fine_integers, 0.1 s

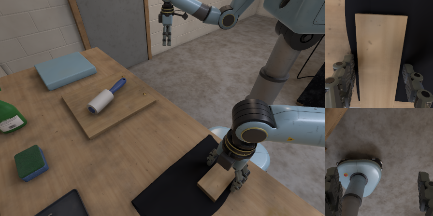R 515 -241 990, 0 0 -100, 0 -100 0, 104. L 315 487 913, 0 0 -100, 72 -70 1, 72. Camera 465 713 1388, 7 -71 -70, -100 -8 -2
51518,-24092,99035,31412,-1,-9,10400,31498,48685,91257,28886,12228,44,7178

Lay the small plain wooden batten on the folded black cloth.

51528,-24103,99030,31414,-1,-4,10400,31445,48641,92865,28887,12228,45,7174
